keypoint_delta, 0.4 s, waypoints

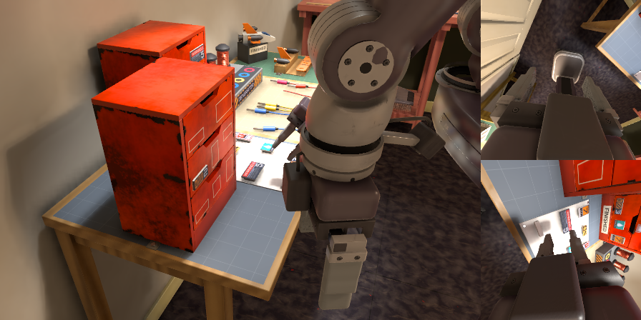R 101 485 764, -54 82 18, -76 -57 31, 34. L 86 320 289, 0 100 0, -6 0 100, 94. Base. Camera 591, 0 56 83, 100 1 0

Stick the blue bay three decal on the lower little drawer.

R484525581611516469594564476 L500500500 B500500500
